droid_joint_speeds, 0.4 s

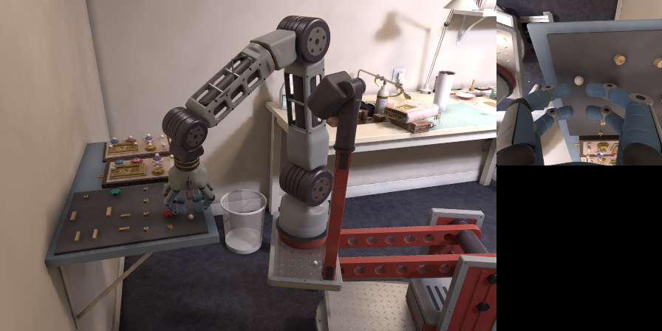R joints -43 2 119 -15 65 30, 627 212 851, 8 -24 -97, 94 34 0, 17, tips 18 -17 131, 18 17 131, -18 17 131, -18 -17 131. Torso joints 153. Base. Camera 387 1019 1382, 9 -89 -44, -99 -11 0

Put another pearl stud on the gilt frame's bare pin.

[0.00, 0.04, 0.06, -0.01, -0.10, 0.03, 0.86, 0.000, 0.000, 0.000, 0.000, 0.000, 0.000, 0.000, 0.000, 0.000, 0.000, 0.000, 0.000, 0.000, 0.000, 0.000, 0.000]
